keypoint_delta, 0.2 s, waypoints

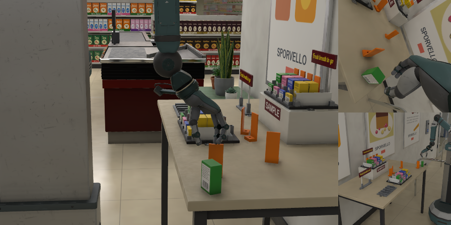R 109 351 1117, 8 95 -30, 90 7 44, 40, tips 15 19 124, 21 74 126, 4 74 125. Base. Camera 1348, 0 24 97, 100 -1 0

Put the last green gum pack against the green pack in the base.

R500500501504500501496500497t500500500i500500500m500500500 B485500502
